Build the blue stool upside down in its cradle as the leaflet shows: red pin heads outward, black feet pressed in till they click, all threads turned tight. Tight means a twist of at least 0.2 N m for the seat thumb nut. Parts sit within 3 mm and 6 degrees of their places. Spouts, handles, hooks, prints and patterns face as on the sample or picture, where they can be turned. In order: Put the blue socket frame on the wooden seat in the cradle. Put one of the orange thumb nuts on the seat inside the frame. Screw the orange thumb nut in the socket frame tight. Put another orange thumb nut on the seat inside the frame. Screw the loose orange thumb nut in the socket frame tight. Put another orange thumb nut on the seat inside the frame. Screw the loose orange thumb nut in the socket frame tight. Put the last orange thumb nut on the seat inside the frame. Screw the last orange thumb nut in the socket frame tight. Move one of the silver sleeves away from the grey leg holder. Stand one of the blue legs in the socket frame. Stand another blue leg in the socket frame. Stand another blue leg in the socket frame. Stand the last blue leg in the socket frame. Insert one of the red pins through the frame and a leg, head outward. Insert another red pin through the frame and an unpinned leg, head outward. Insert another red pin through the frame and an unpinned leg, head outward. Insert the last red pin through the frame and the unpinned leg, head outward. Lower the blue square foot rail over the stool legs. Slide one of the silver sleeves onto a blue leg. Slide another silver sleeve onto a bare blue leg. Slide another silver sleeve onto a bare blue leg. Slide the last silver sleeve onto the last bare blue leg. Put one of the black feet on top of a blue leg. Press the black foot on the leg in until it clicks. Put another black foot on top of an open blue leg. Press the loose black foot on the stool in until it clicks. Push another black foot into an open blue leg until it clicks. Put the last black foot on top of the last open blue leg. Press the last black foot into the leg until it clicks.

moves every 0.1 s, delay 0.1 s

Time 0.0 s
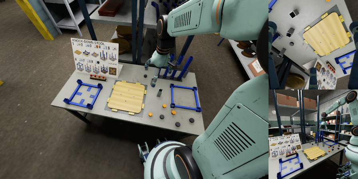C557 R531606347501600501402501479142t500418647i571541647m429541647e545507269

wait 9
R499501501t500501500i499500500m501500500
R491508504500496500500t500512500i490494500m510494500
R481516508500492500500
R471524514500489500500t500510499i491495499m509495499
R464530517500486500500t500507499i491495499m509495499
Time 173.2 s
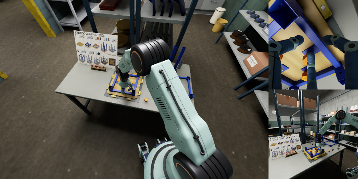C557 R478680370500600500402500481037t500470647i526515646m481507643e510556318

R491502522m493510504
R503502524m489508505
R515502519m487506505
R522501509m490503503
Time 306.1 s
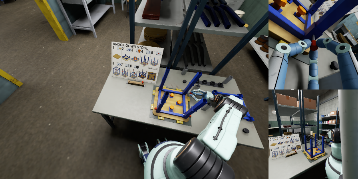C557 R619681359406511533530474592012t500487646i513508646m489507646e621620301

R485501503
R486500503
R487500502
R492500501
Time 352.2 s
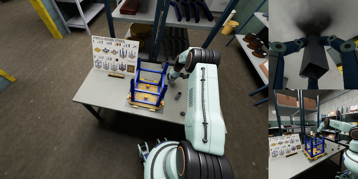C557 R587686399500600500404500473027t500481645i520510646m480510646e568571332

R500488500t500507497
R500475499500501500500
R499462494500503500500
R499454488500504500500m513495494
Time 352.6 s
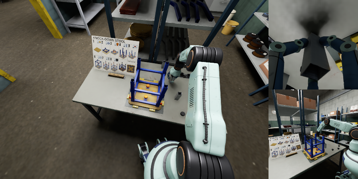C557 R587679398500600500403500474026t500481645i520510646m480510646e567564329

R498452480500505500500
R496453474500505500500
R494456469499505500500
R492458466499505500500
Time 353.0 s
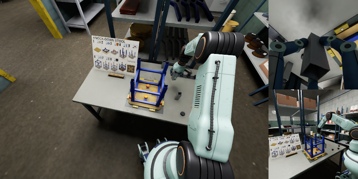C557 R586658389500600501402500481026t500481645i520510646m480510646e565543319

R488461464499506500500
R484462464499506500500
R480463465499505500500
R476464466499505501500
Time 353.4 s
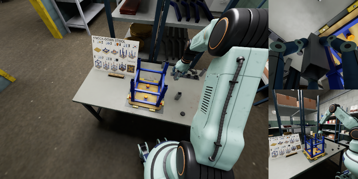C557 R580642374501600501401501490026t500481645i520510646m480510646e559526304

R470466470499505501500
R465467475499505500500
R461468480499505500500
R457470484499505501500
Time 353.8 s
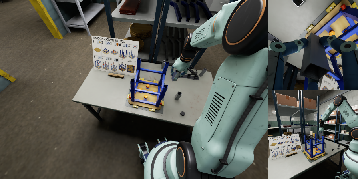C557 R566627361501600501400501497026t500481645i520510646m480510646e552515289

R455473488499505501500
R453475491499505500500
R450478493499505500500
R449481493499505501500
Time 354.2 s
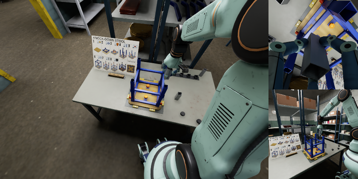C557 R547615356501600501400501505026t500481645i520510646m480510646e546511280

R449484494500505501500
R448487494500505501500i486495494m514496494
R447490494500505501500
R446493493499505501500
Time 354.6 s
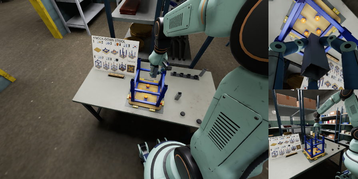C557 R524609354500600501401500513026t500481645i520510646m481510646e541510277

R449497491499505501500
R452500490500505501500
R463502492500504501500
R476503494
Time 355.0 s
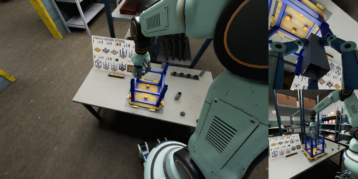C557 R503608350500600501402500520026t500481645i520510646m481510646e536511278

R488502497500501501500
hold
R500500500
hold
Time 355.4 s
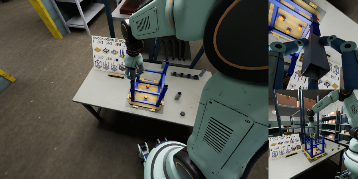C557 R498609349500600501402499522026t500481645i520510646m481510646e536512278

R500501500
R499506500500502501500
R498511499500503502500
R499512499
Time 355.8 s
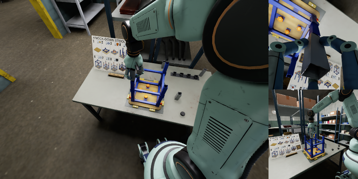C557 R497611349498600500403498524026t500481645i520510646m481510646e535512279

R500509500i485495493
R500505500
hold
R500500500
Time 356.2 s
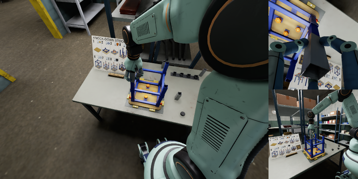C557 R497614349498600501403497524026t500481645i520510646m481510646e535512280

hold
hold
R500506500
R500515500
R501524500
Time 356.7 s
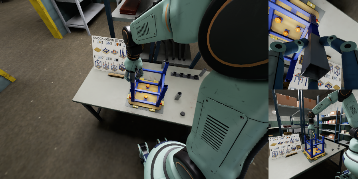C557 R497616349498600501403497524026t500481645i520510646m481510646e534513281

R501531500
R500531500501500500500
R500527500
R500521499
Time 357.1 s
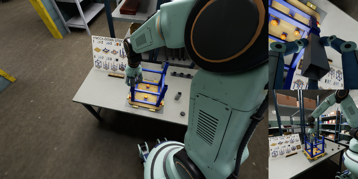C557 R497629349498600501403497524026t500481645i520510646m480510646e532516286

R500515500
R500508500
hold
hold
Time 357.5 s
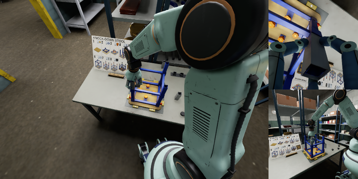C557 R497634349498600501403497524026t500481645i520510646m480510646e530517289

R500500500
Rt500503499i493498498m507498498
Rt500499500i501500500m499500500
Rt500498500i502501500m498501500
R501498500t500496500i503502500m497502500
